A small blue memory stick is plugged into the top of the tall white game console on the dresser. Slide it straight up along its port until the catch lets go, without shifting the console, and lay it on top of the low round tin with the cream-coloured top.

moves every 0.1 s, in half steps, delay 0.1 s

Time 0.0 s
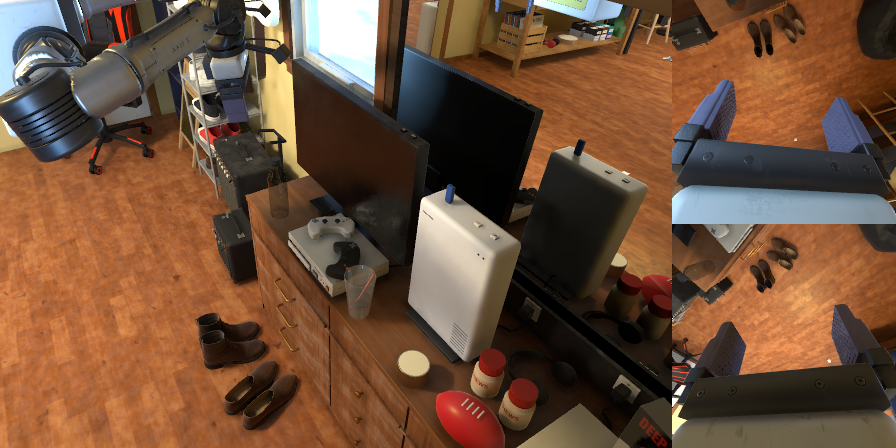C538 R455604478510599510503510401094e403575409 L433618578512599489504489401094e379587647

hold
B500496503
B500487511
B501474522
B501460533
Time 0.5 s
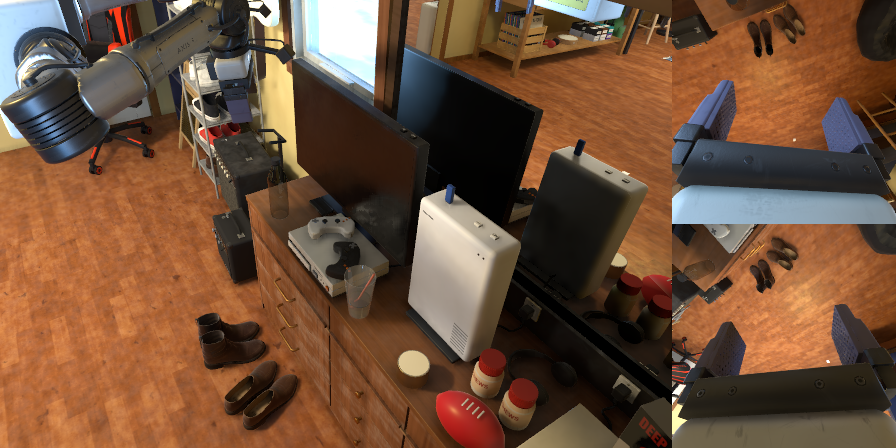C538 R457604478510599510505510401094e406575408 L434618577512599490506489401094e379587646

B499449542
B497442548
B496438551
B493437552
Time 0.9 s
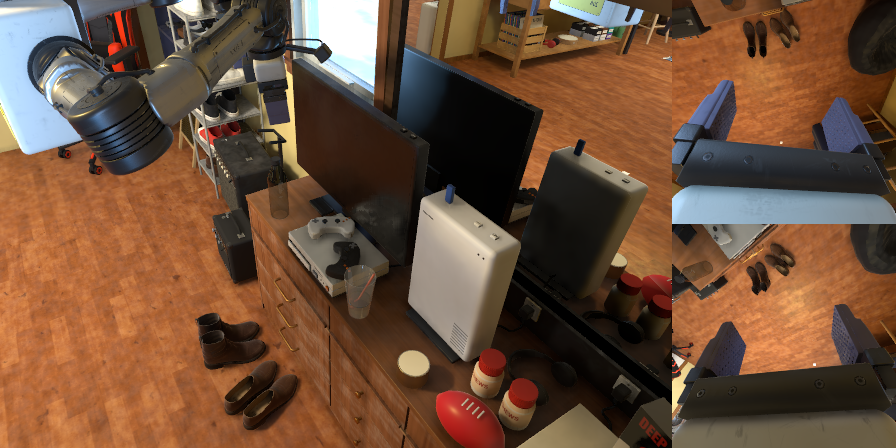C538 R475604476508599511518510402094e430575401 L439618572513599491519489402094e376587635

B491438552
B490444548
B489452541
B490463532
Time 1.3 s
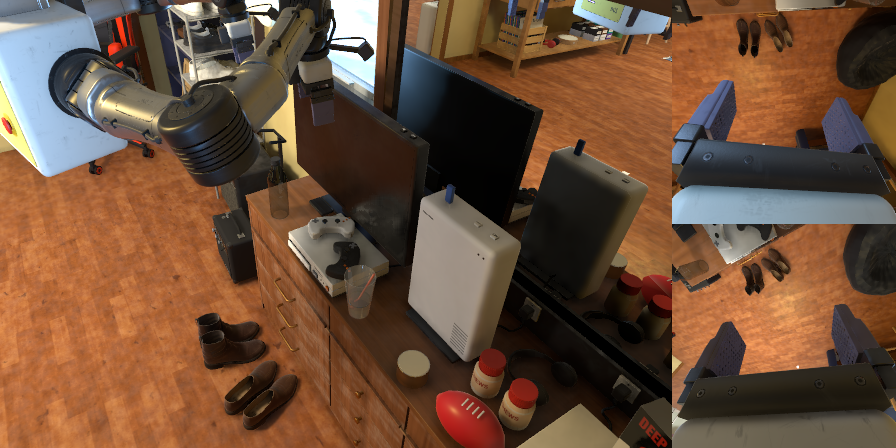C538 R492604475507599513532510406094e460575394 L443618564515599493533489406094e372587617

B493475522
B496488512
hold
hold
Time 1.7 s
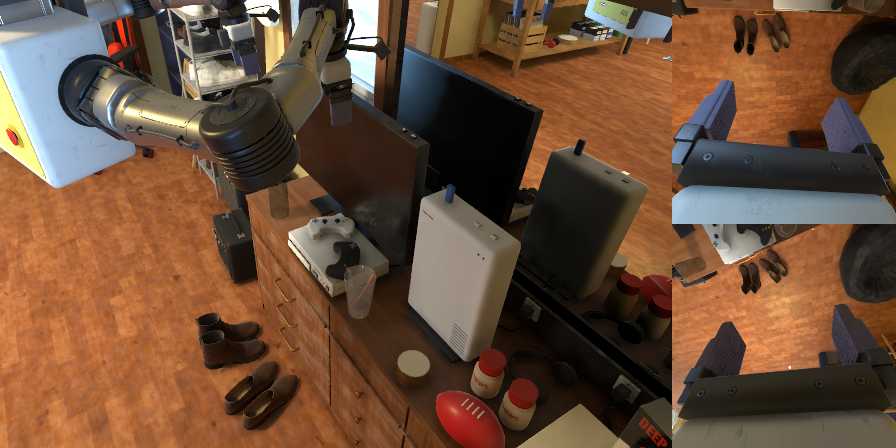C538 R498604475506599513537510408094e473575392 L444618561515599494538489408094e369587608

hold
hold
hold
R512512503503520499460
R525526507506542501500
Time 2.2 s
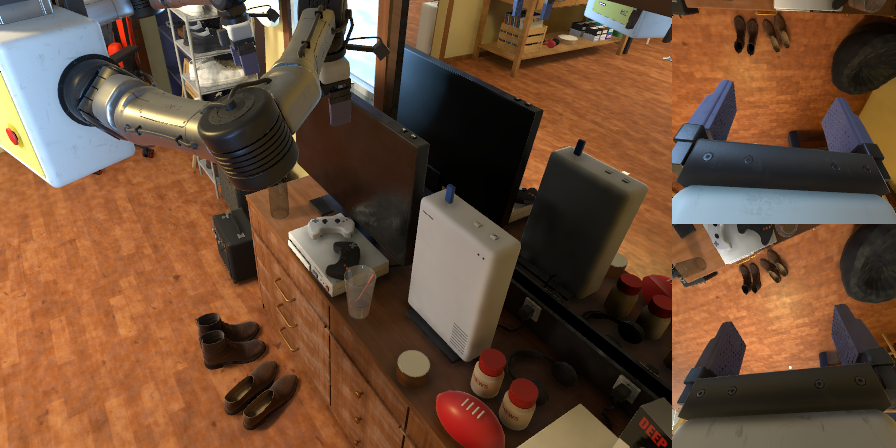C538 R498604475506599513537510408094e473575392 L444618562515599494538489408094e369587608

R535538509509558499500
R542542509511566500500
R544544508513572499500
R544544510515572500500
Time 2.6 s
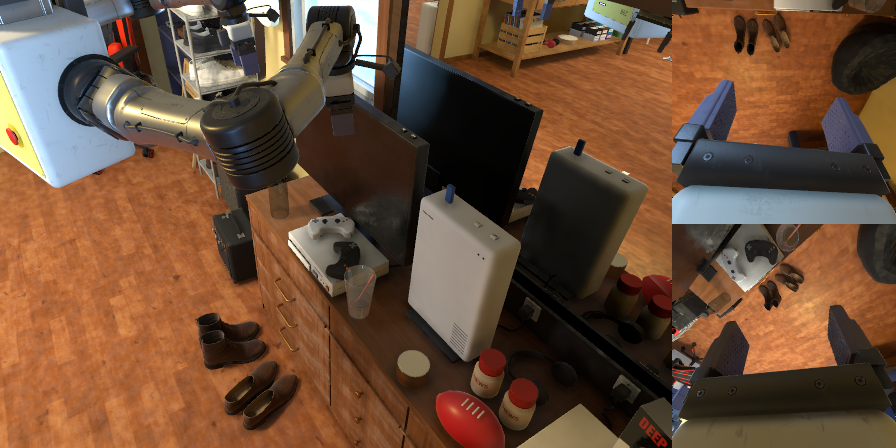C538 R504611477511598515500515401082e474575393 L444618561515599494538489408094e369587608

R544546510517572501500
R545546511519572502500
R546544509521572502500
R545544511521572502500
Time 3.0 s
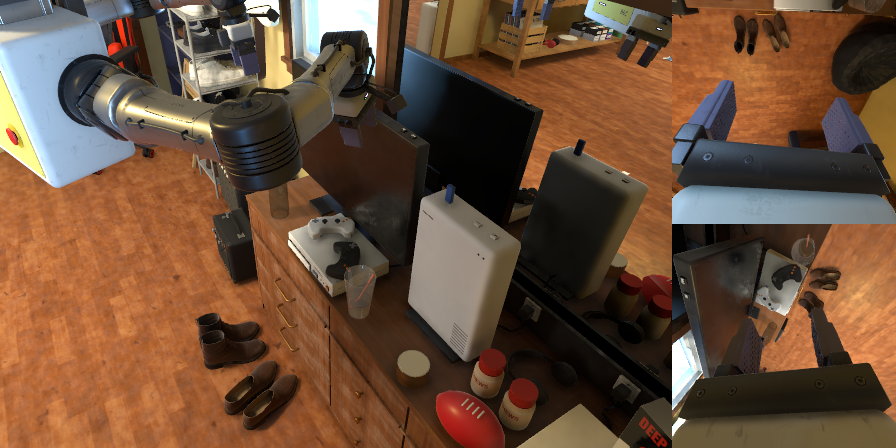C538 R514621479520596519450526418054e475577394 L444618561515599494538489408094e369587608

R545544511523572503500
R544546510524570504500
R544546508526570505500
R545544511526570505500
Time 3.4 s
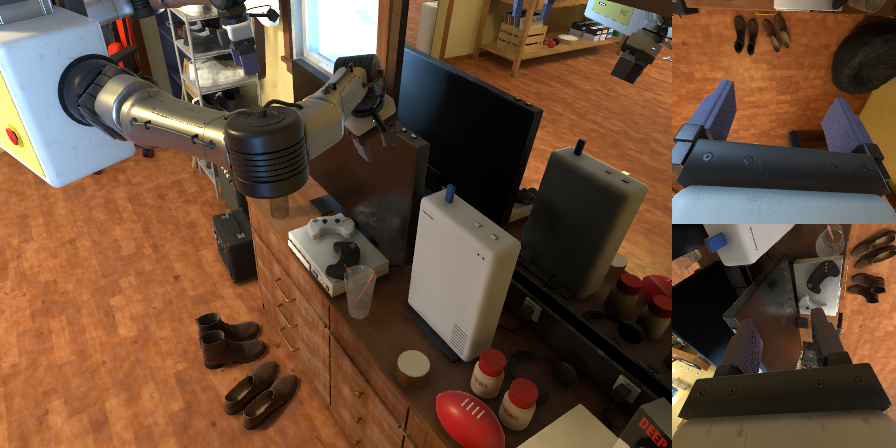C538 R523631481528594522416535459054e478582396 L444618561515599494538489408094e369587608

R545544511528568505500
R544546510530568506500
R544544508532568507500
R544544510534566508500
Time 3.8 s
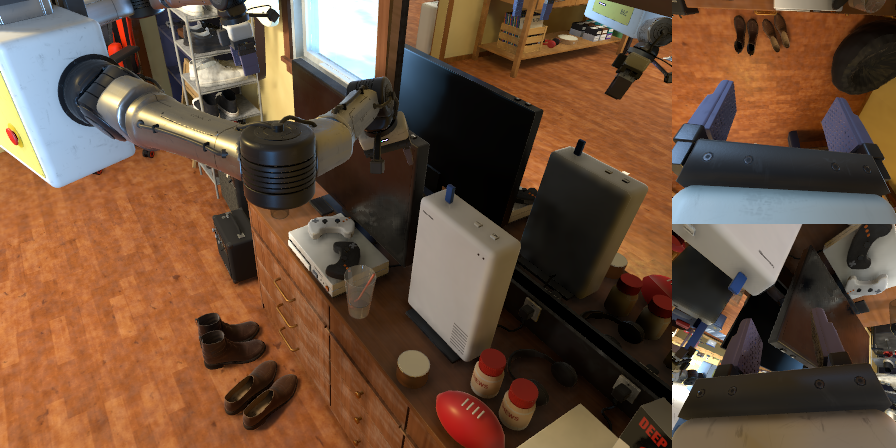C538 R533640483536590525407533512054e481589399 L444618561515599494538489408094e369587608

R544544510534566508500
R544544510535564509500
R542542509534560508500
R538538508532554507500
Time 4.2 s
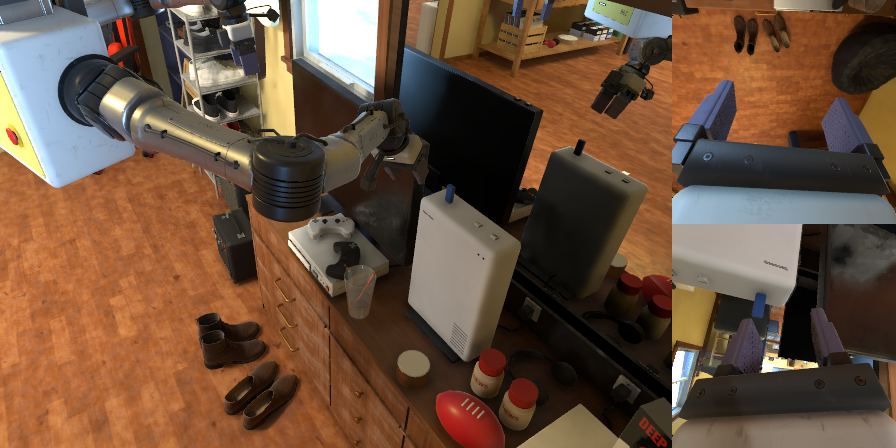C538 R542650486543586528423518561054e483597402 L444618561515599494538489408094e369587608

R528528505525542507500
R520520504518530503500
R510510502510516502500
R504504502
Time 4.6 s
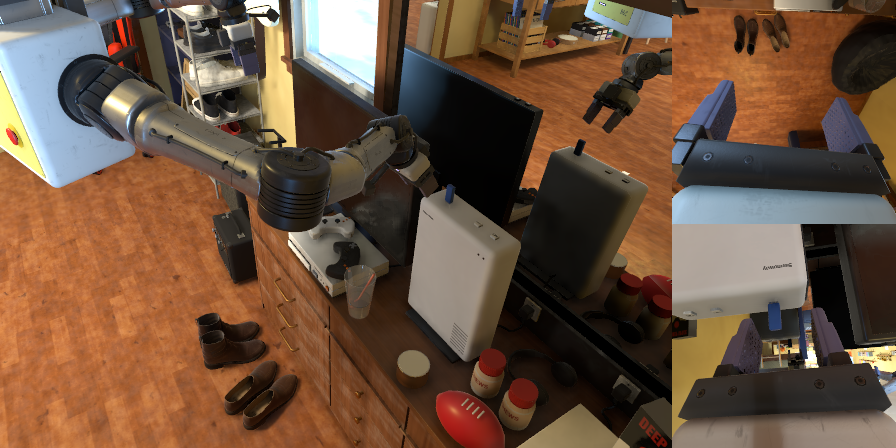C538 R549656487548583529446502584054e485603405 L444618561515599494538489408094e369587608

hold
hold
R514510502500500500480
R530522502
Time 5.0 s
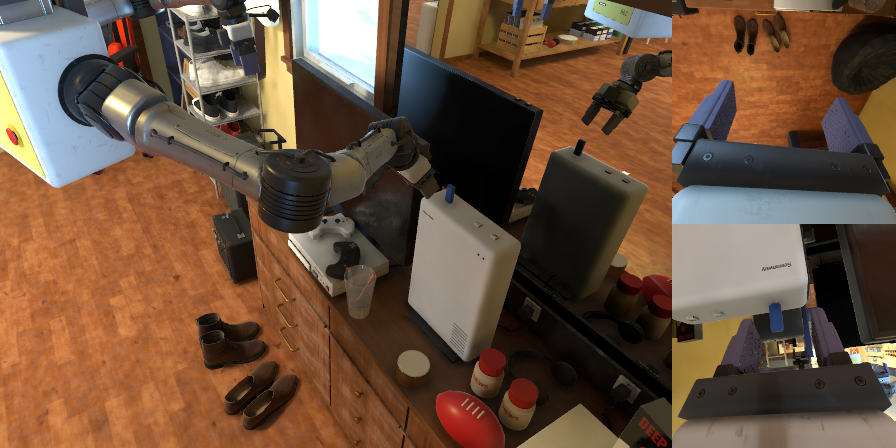C538 R549657487548582530448500585054e485603405 L444618561515599494538489408094e369587608

R542532505
R546534504
R544532508499498497500
R539526510
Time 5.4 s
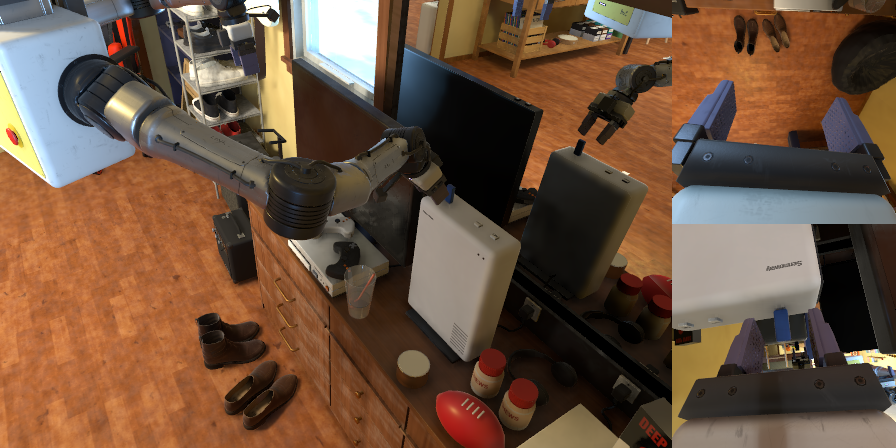C538 R557663488548583530448500585045e486611410 L444618561515599494538489408094e369587608

R530518511
R521510511
hold
R504502502
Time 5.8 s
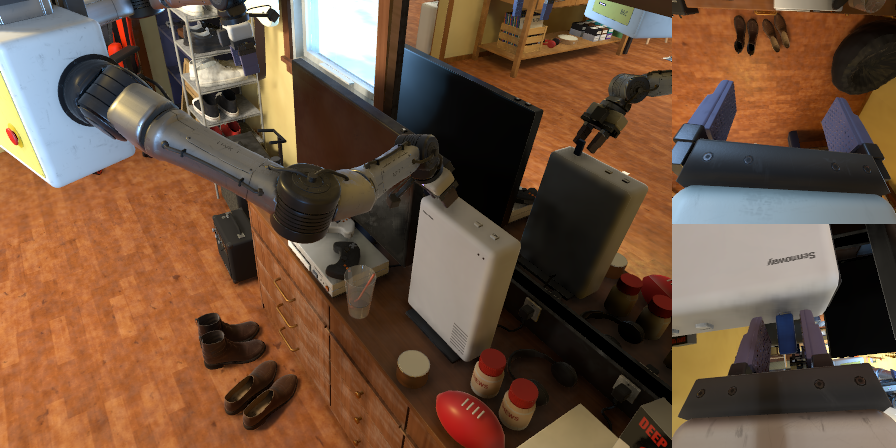C538 R564667490548582530447500585034e488617416 L444618561515599494538489408094e369587608

hold
hold
R500500500502500501466
hold
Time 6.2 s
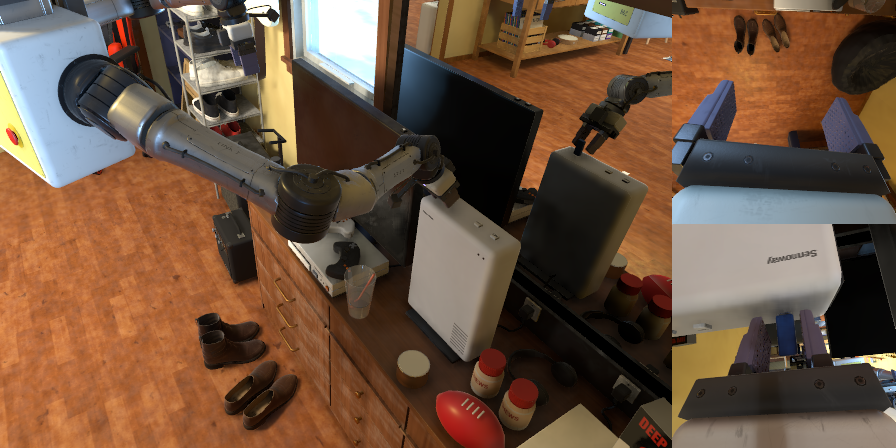C538 R564667490549582530447501585034e488618416 L444618561515599494538489408094e369587608

hold
hold
R500500500
hold
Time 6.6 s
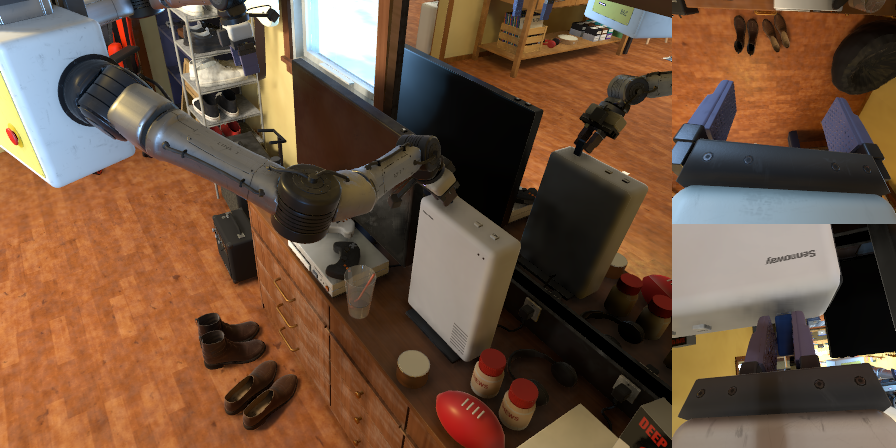C538 R564667490548582530447500585020e488617416 L444618561515599494538489408094e369587608

hold
R500496500
R500492500
R500488500
R500488500
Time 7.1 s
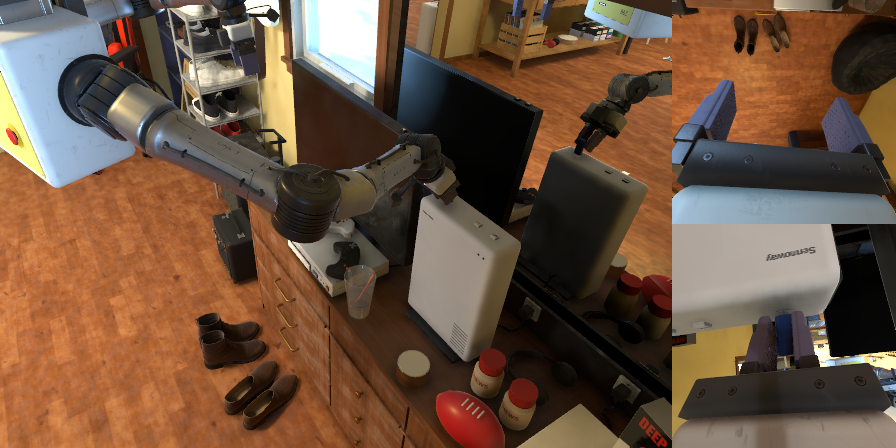C538 R564666490548582530447500585019e488617416 L444618561515599494538489408094e369587608

R500484500
R500482500
R500482500
R500484500
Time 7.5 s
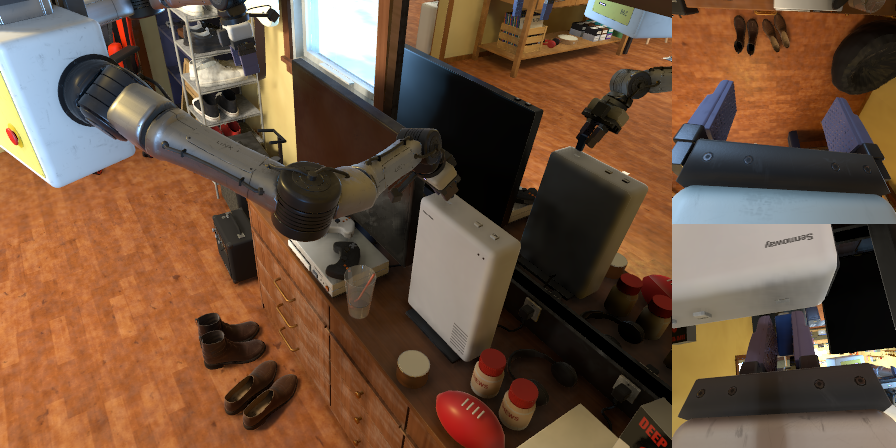C538 R564663490548582530447500585019e488616416 L444618561515599494538489408094e369587608

R500490500
hold
R500500500
hold
R498500495496498498500
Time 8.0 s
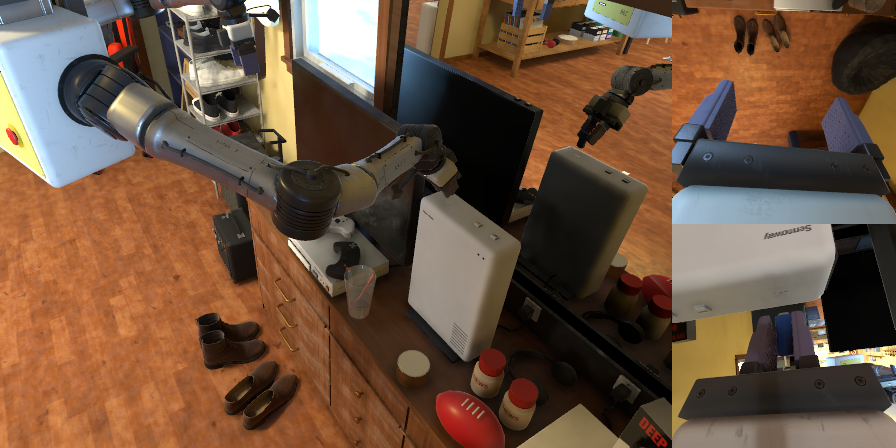C538 R564661490548582530447500585019e488615415 L444618561515599494538489408094e369587608

R479500474483484493500
R455498448471468486500
R435498422458452482500
R424502409450442481500
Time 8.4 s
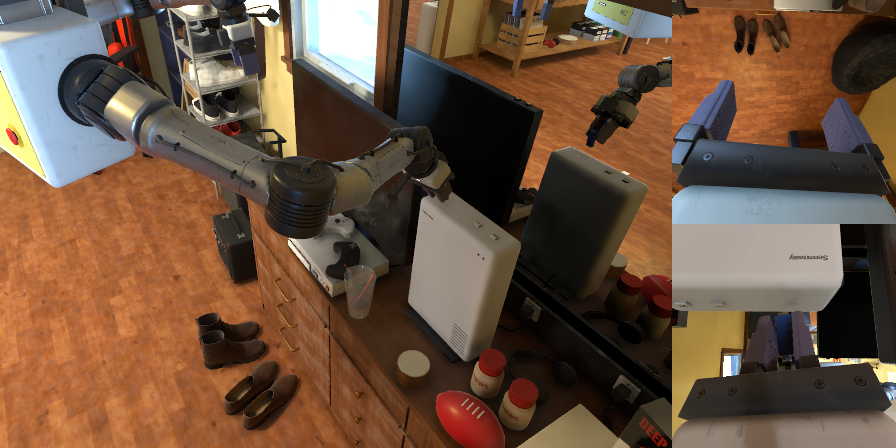C538 R558661483550582526435516575019e486609410 L444618561515599494538489408094e369587608

R422518404443438480500
R425542405442436482500
R440572416441434486500
R457594427440436488500
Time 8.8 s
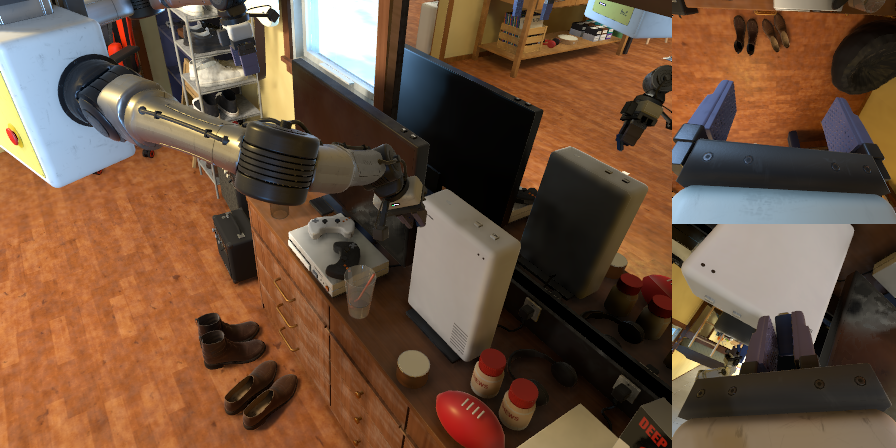C538 R543666463553583516416548526019e480587398 L444618561515599494538489408094e369587608

R472612443439436489500
R484620452439436491500
R492626462440436494500
R497626466439438496500
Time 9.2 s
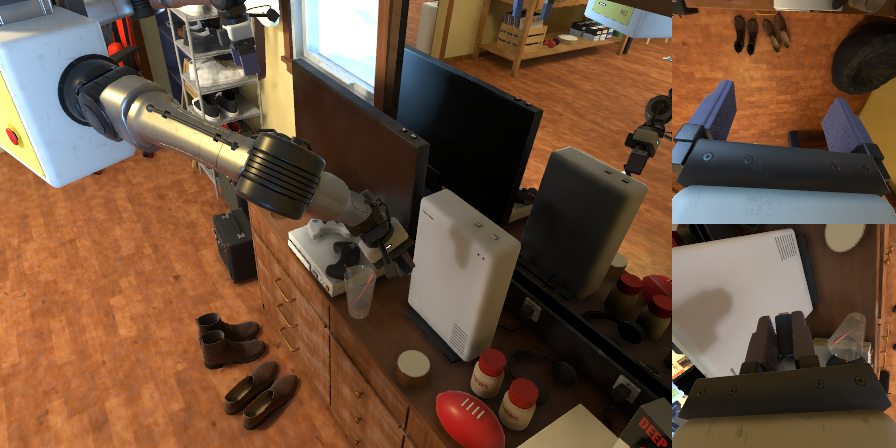C538 R538690451555584504423552463019e481593399 L444618561515599494538489408094e369587608

R500626470438438497500
R501624472439438500500e496602529
R500614474445444502500e498590536
R502600479451450503500
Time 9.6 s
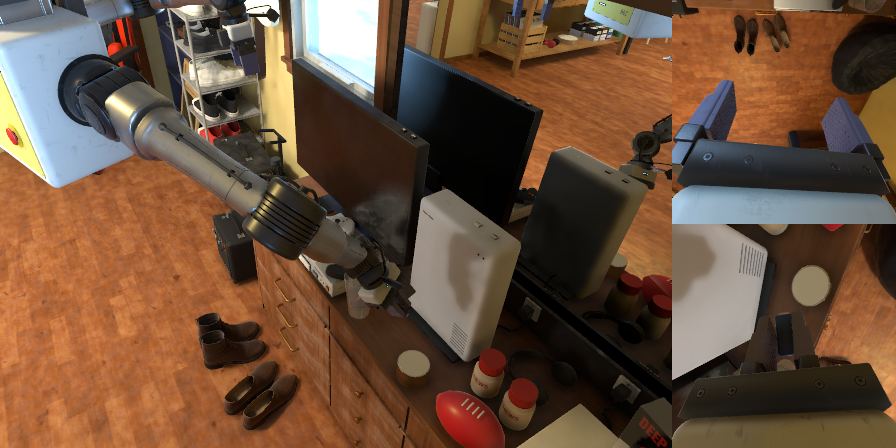C538 R538717445556582492452525416019e481615403 L444618561515599494538489408094e369587608

R501578483462462503500
R501554487472474503500
R502526494484486502500
hold
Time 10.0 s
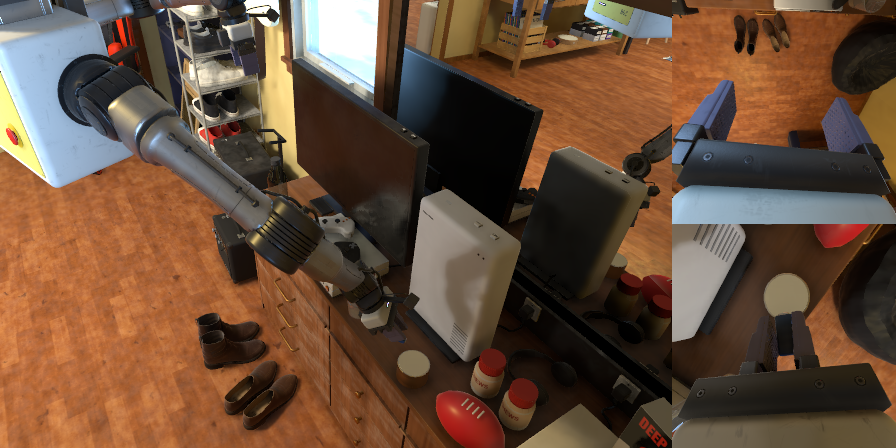C538 R538732441557581486475500403019e480629410 L444618561515599494538489408094e369587608

R500500500
hold
R503502499501500498500
R512510498499500491500
R521522496497500481500
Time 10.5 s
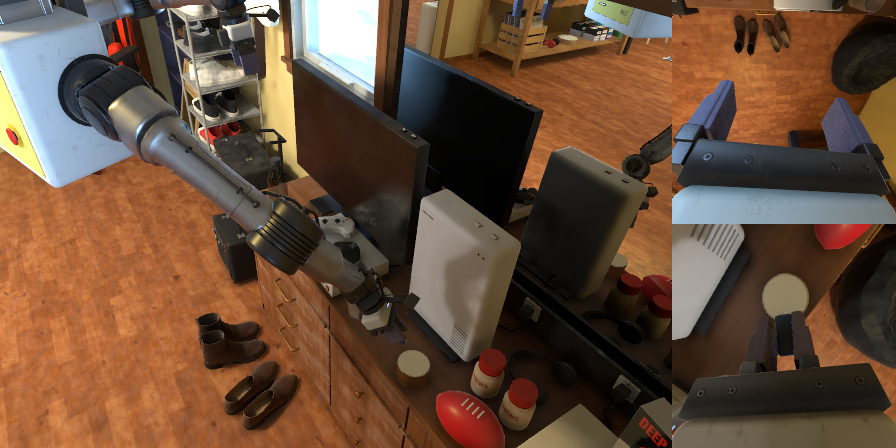C538 R538732441558581486476499403019e479630410 L444618561515599494538489408094e369587608

R528534495494500473500
R534540493492500468500
R535544493493500466500
R533546494494500469500
